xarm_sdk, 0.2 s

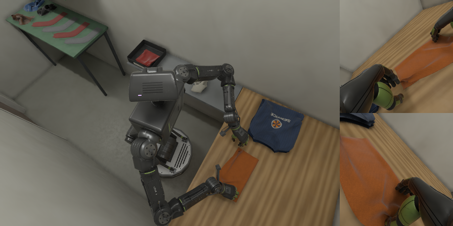R 515 -188 17, 5 0 -100, 99 16 5, 76, tips 15 2 124, 21 92 125, 4 93 125, -13 93 122, -28 95 107. L 488 97 97, 7 -5 -100, -95 31 -9, 25, tips 15 -27 124, 21 -67 125, 4 -67 125, -12 -67 122, -28 -68 109. Base. Camera 251 -325 1170, -21 38 -90, 92 39 -4
right.set_servo_cartesian([515.1, -188.2, 16.9, 177.1, 0.4, 99.0])
right.set_gripper_position(669)
right.move_thumb(14.7, 2.1, 124.4)
right.move_index(21.0, 92.4, 125.2)
right.move_middle(4.0, 92.8, 125.5)
right.move_ring(-12.7, 92.8, 121.8)
right.move_little(-28.0, 94.5, 107.3)
left.set_servo_cartesian([488.2, 96.8, 96.9, -175.1, -1.6, -108.2])
left.set_gripper_position(218)
left.move_thumb(15.0, -27.2, 124.3)
left.move_index(20.7, -66.9, 124.8)
left.move_middle(4.3, -66.8, 125.1)
left.move_ring(-12.4, -67.0, 121.6)
left.move_little(-27.9, -68.4, 109.3)
base.move(0.0, 0.0, 0.0)

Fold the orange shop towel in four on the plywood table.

right.set_servo_cartesian([514.5, -189.2, 18.7, 176.8, 0.5, 98.9])
right.set_gripper_position(461)
right.move_thumb(14.7, 14.6, 124.3)
right.move_index(21.0, 79.9, 125.2)
right.move_middle(4.0, 81.3, 125.5)
right.move_ring(-12.7, 82.2, 121.8)
right.move_little(-27.0, 84.5, 109.3)
left.set_servo_cartesian([488.3, 96.8, 96.8, -175.1, -1.6, -108.2])
left.set_gripper_position(216)
left.move_thumb(15.0, -26.6, 124.2)
left.move_index(20.7, -66.7, 124.7)
left.move_ring(-12.8, -67.2, 121.7)
left.move_little(-27.9, -68.5, 109.2)
